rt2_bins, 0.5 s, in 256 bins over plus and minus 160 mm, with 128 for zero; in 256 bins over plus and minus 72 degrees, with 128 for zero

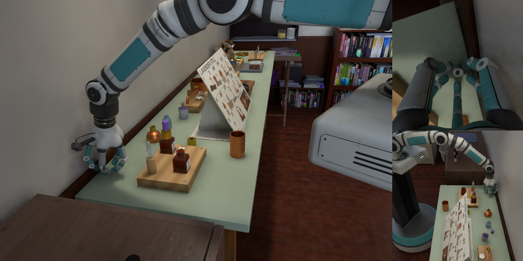R 745 292 791, 17 7 -98, 74 -67 8, 39, tips 0 -27 147, 27 -9 147, 17 23 147, -17 22 147, -27 -9 147. Base. Camera 12 602 1258, 65 -62 -44, -71 -70 -5

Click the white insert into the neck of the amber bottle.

0 129 128 121 128 128 128 225 128 136 128 122 130 128 124 122 128 133 123 128 134 130 128 128 128 128
